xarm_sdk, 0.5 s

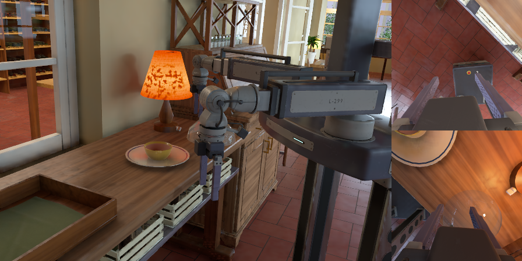R 248 -584 155, 1 1 -100, 0 -100 -1, 57. L 469 169 155, 0 0 -100, 0 -100 0, 80. Camera 796 990 586, -31 -90 -30, -95 31 5
right.set_servo_cartesian([247.7, -584.5, 155.0, -179.6, -0.3, 0.0])
right.set_gripper_position(605)
left.set_servo_cartesian([469.3, 169.3, 155.5, -180.0, 0.0, 0.0])
left.set_gripper_position(850)

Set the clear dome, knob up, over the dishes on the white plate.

right.set_servo_cartesian([158.5, -646.3, 154.9, -179.9, 0.0, 0.0])
left.set_servo_cartesian([469.2, 169.3, 155.6, -180.0, 0.0, 0.0])
